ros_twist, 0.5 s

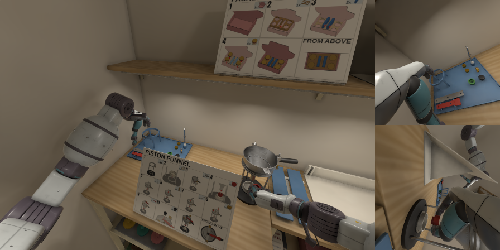R 597 -267 86, 87 1 -50, 2 100 6, 16, tips 21 33 153, 23 81 155, 9 56 78. L 780 331 227, 0 7 -100, -100 3 1, 119, tips 22 30 142, 30 -146 143, 5 -146 144. Base. Camera 139 9 695, 85 9 -52, 10 -99 0

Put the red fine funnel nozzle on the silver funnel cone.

right_twist: {linear: {x: 0.047, y: 0.009, z: -0.002}, angular: {x: 0.00, y: 0.00, z: 0.03}}
right_gripper: {position: 0.001}
right_thumb: {thumb_x: 0.000, thumb_y: 0.000, thumb_z: 0.000}
right_index: {index_x: 0.000, index_y: 0.000, index_z: 0.000}
right_middle: {middle_x: 0.000, middle_y: 0.000, middle_z: 0.000}
left_twist: {linear: {x: -0.001, y: 0.000, z: 0.000}, angular: {x: 0.00, y: 0.00, z: 0.00}}
left_gripper: {position: 0.119}
left_thumb: {thumb_x: 0.000, thumb_y: 0.000, thumb_z: 0.000}
left_index: {index_x: 0.000, index_y: 0.000, index_z: 0.000}
left_middle: {middle_x: 0.000, middle_y: 0.000, middle_z: 0.000}
cmd_vel: {linear: {x: 0.000, y: 0.000}, angular: {z: 0.000}}
